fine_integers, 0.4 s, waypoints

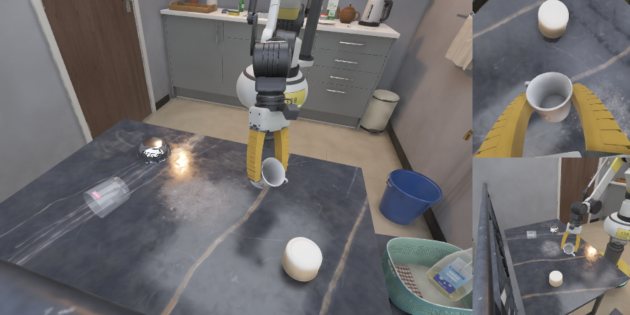R 543 -403 818, 29 -9 -95, 9 -99 12, 64. Camera 882 -699 1201, -68 41 -61, 48 88 5
54266,-40350,81783,29992,1576,4390,6381

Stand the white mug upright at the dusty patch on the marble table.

53445,-48512,80944,28160,-1912,10062,5410
